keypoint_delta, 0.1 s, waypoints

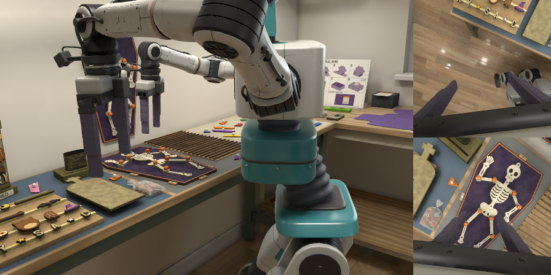R -205 325 1341, -6 100 2, 30 0 96, 80. L -196 241 743, 0 100 0, 18 0 98, 128. Base. Camera 478, -1 27 96, 100 4 0

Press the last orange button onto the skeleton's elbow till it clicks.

R509491501511500496511500496 L500500501 B500500500
